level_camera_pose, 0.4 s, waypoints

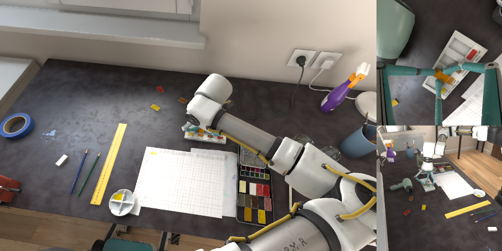R 57 680 397, -5 98 18, -13 17 -98, 21, tips 0 -16 166, 15 7 167, -16 7 167. Base. Camera 675, 1 85 52, 100 -1 0
R514670349495598518487517402021t500500500i500500500m500500500 B500500500

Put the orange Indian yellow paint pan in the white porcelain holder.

R514671349501600510488510401006i494499497m506499497
